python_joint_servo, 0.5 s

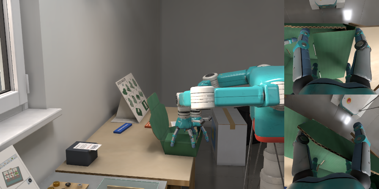R joints 73 39 -79 104 76 -81 6, 413 -113 762, 0 0 -100, 28 96 0, 126, tips 0 -73 123, 73 0 123, 0 73 123, -72 0 123. L joints 87 41 -86 99 91 -72 27, 448 98 819, -1 -7 -100, -68 73 -4, 126, tips 0 72 123, 73 0 123, 0 -73 123, -72 0 124. Torso joints 368. Base. Camera 280 1746 1410, 22 -95 -21, -98 -22 -1
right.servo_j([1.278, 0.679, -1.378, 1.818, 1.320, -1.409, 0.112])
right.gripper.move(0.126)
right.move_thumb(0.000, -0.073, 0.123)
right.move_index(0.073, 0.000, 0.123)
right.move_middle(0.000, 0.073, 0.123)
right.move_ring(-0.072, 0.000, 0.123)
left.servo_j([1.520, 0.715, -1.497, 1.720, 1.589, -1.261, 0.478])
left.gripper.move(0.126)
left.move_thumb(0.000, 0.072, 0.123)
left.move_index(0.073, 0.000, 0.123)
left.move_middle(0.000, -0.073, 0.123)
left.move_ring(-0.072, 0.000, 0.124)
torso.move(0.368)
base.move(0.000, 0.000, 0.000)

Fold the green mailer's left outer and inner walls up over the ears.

right.servo_j([1.271, 0.677, -1.381, 1.806, 1.322, -1.403, 0.100])
right.gripper.move(0.117)
right.move_thumb(0.000, -0.070, 0.125)
right.move_index(0.072, 0.000, 0.123)
right.move_middle(0.000, 0.071, 0.124)
right.move_ring(-0.070, 0.000, 0.123)
left.servo_j([1.551, 0.782, -1.517, 1.760, 1.601, -1.321, 0.460])
left.move_thumb(0.000, 0.072, 0.124)
left.move_index(0.072, 0.000, 0.123)
left.move_ring(-0.073, 0.000, 0.124)
torso.move(0.367)
